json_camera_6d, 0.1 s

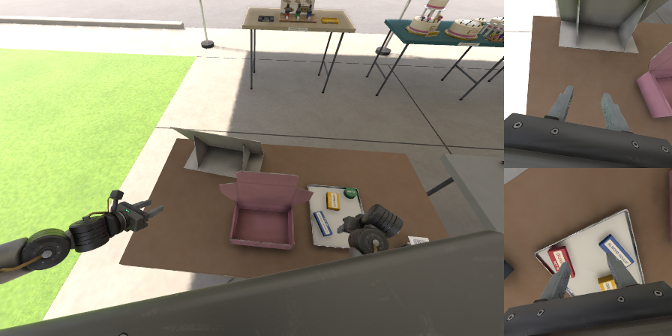R 374 252 710, 2 48 88, -95 -25 16, 61. L -364 140 684, 31 -16 94, 91 34 -25, 48. Base. Head -10 54. Camera 1615, 0 -59 -81
{"right": {"position": [0.374, 0.252, 0.710], "rotation": [-0.299, 0.838, -0.457, -0.954, -0.254, 0.158], "gripper": 0.061}, "left": {"position": [-0.364, 0.140, 0.684], "rotation": [0.280, -0.926, -0.251, 0.907, 0.342, -0.247], "gripper": 0.048}, "base": [0.000, 0.000, 0.000], "head": [-0.175, 0.944]}

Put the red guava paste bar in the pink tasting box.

{"right": {"position": [0.443, 0.268, 0.711], "rotation": [-0.331, 0.810, -0.484, -0.943, -0.268, 0.196], "gripper": 0.061}, "left": {"position": [-0.363, 0.140, 0.684], "rotation": [0.281, -0.926, -0.251, 0.907, 0.342, -0.247], "gripper": 0.048}, "base": [0.000, 0.000, 0.000], "head": [-0.173, 0.943]}
